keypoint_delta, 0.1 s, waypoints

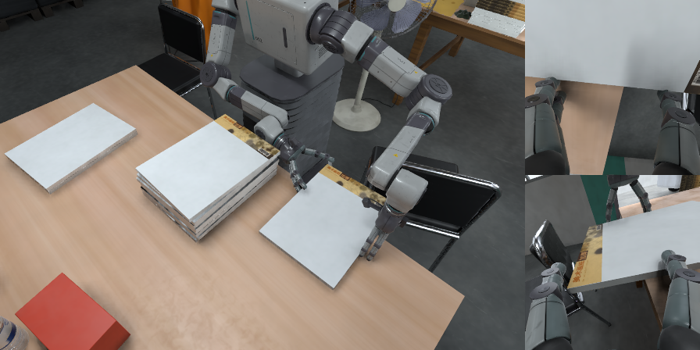R 192 845 743, 72 24 -65, -69 17 -70, 126, tips 0 -75 145, 12 74 147, -12 88 140. L 351 862 506, -3 100 3, 61 0 79, 126, tips 0 73 146, 12 -78 145, -12 -74 147. Camera 878, 1 76 65, 100 -1 0

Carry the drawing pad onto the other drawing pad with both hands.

R500502500496500497503500503t500500500i500500500m500470512 L495500505502500497490499507t500504499i500507503m500500500
